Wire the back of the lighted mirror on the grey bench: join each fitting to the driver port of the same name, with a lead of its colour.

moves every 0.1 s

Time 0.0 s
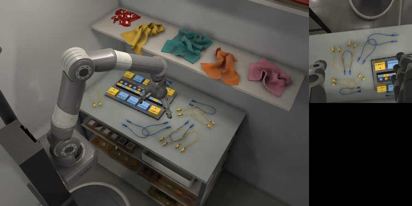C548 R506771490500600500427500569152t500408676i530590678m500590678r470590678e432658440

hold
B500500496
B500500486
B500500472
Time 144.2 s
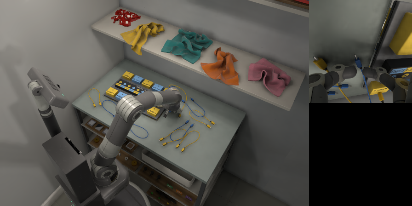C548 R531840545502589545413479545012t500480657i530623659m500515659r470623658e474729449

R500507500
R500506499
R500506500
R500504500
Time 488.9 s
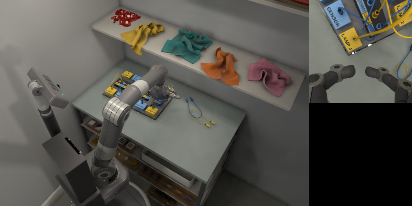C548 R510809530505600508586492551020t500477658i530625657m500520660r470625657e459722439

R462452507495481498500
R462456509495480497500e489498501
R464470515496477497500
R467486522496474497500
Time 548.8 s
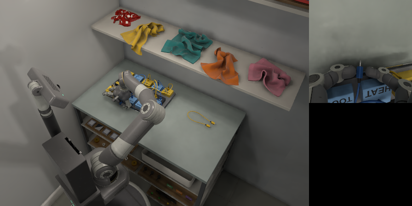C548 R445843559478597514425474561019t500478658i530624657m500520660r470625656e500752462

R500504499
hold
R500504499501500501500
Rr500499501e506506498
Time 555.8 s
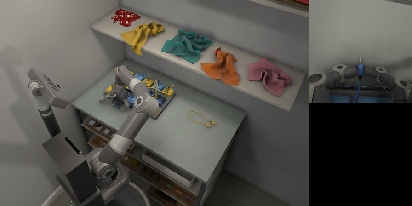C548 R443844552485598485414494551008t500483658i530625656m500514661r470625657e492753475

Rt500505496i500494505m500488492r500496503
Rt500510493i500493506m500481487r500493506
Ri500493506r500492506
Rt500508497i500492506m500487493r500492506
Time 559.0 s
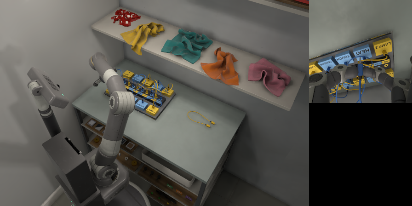C548 R439806563521595523442493581005t500484657i530616664m500513661r470616664e465728457

Ri500509492r500509492
hold
hold
R502496506501501498500
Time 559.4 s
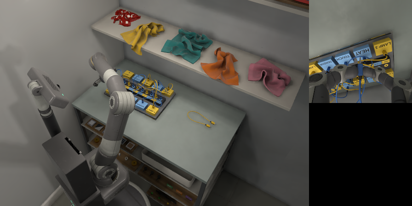C548 R439806563521595523442493581005t500484657i530625656m500513661r470624656e465728457

R505492513503502496500
R508486522505504493500
R511481529506506491500
R513480535507506490500
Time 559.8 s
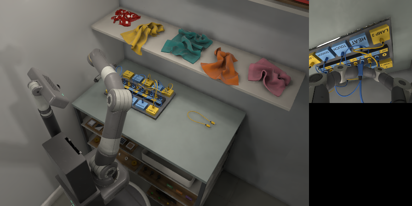C548 R443800572532591527447493584005t500484657i530625656m500513661r470625656e461729463

R516483537507507489500e490511529
R519490538507507488500e491514532
R521498540506507489500e491517534
R522504540506508490500e491519535
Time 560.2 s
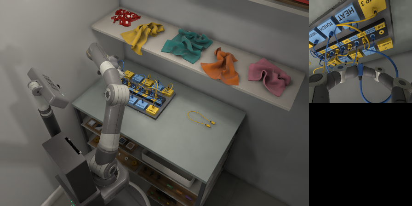C548 R452795589549582530455494589005t500484657i530625656m500513661r470625656e457735477

R524508540506508490500e490522535
R524510539505507490500e489524535
R524513536504507491500e489526534
R522519532504506492500e491527531
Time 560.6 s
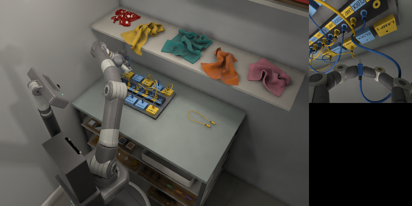C548 R463799605563572528466493594005t500484657i530625656m500513661r470625656e453746493

R521525527503506493500e493528528
R520529523502505494500
R518532519502504495500
R515531514502504496500
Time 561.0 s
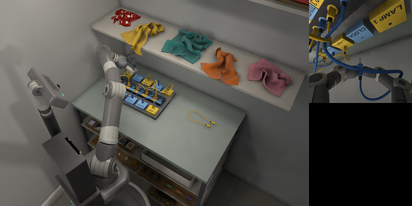C548 R472812616571566524473493596005t500484657i530625656m500513661r470625656e450758504

R512529510501504497500
R509526506501503498500
R507522502
R505515500500501499500
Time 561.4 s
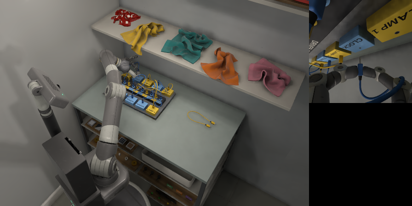C548 R476823619574563521478493597005t500484657i530625656m500513661r470625656e450765509

R503510500
R501505500
hold
R500500500
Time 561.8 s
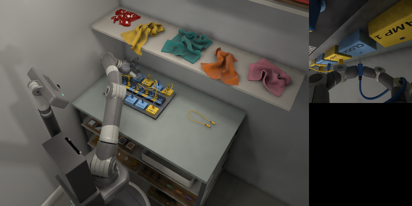C548 R477826618575563521478493597005t500484657i530625656m500513661r470625656e450766510

hold
hold
R502505501501503498500
R503510502501505497500
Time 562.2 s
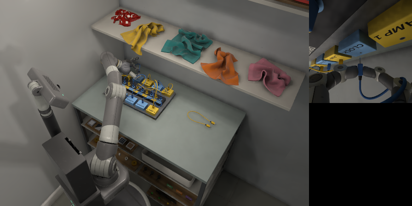C548 R478827619576562520480493598005t500484657i530625656m500513661r470625656e449767511

R501508502501503497500
hold
hold
hold
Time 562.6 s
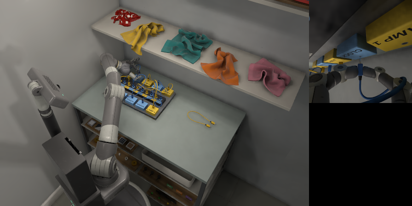C548 R478828619578560518483493598005t500484657i530625656m500513661r470625656e448770512

R499501500
R498501500
R499502500
R500502500
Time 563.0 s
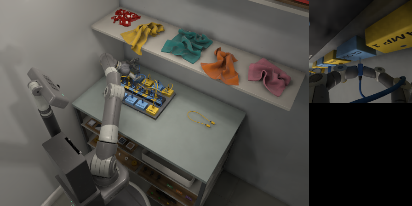C548 R478829619578560518483493598005t500484657i530625656m500513661r470625656e447770512

R500502499
R500502499e504502501
R500502500
hold
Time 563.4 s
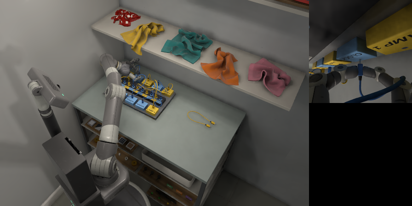C548 R478830619578560518483493598005t500484657i530625656m500513661r470625656e448770512

hold
hold
R500502500
R500503500
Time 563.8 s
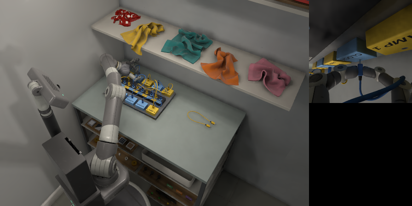C548 R478830619578560518483493598005t500484657i530625656m500513661r470625656e448771512

R500504500
R500504500
hold
hold
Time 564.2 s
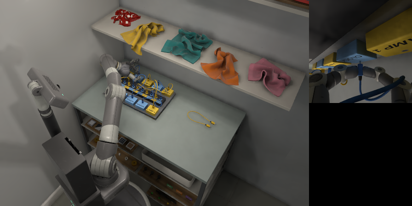C548 R478831619578560518483493598005t500484657i530625656m500513661r470625656e448771513

hold
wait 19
Rt500499501i500499501m500498498r500500501
R500501500t500496501m500506499
Rt500495501m500507499
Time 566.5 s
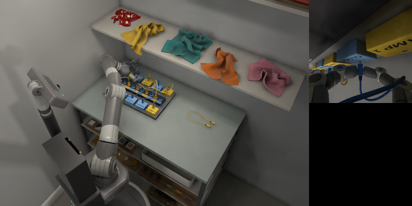C548 R477831619578560518483493598010t500482658i530625656m500515660r470626656e448771513

R501500500499500502500
R501495500497499512500t500497500m500502500
R500491501496498523500t500498500m500499500
R500488501495498529500t500499500
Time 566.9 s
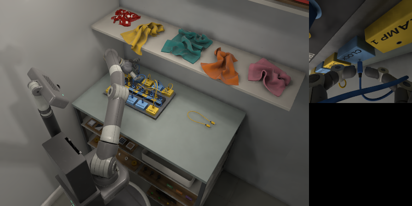C548 R477829619562577516482493598016t500479658i530624657m500518660r470625657e453770511

R500489501495498528500t500501500
R500493501497499518500
hold
Rt500501500
